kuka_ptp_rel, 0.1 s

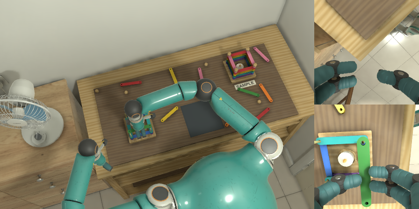R joints 132 14 -80 70 -76 89 94, 443 171 128, 0 0 -100, -98 18 0, 9, tips 0 -15 130, 12 11 131, -12 11 131. L joints 97 117 -62 126 -69 88 -113, 364 392 154, 1 1 -100, -86 -52 -1, 27, tips 0 23 129, 12 -21 131, -12 -21 131. Torso joints 385. Base. Camera -129 252 1585, 40 -13 -91, -44 -90 -7

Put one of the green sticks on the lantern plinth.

R: PTP_REL {A1 -0.32, A2 -0.09, A3 -0.22, A4 0.04, A5 -0.23, A6 -0.30, A7 0.00}
R: GRIP(0.0)
L: PTP_REL {A1 -0.02, A2 -0.03, A3 -0.02, A4 -0.06, A5 -0.02, A6 -0.01, A7 -0.04}
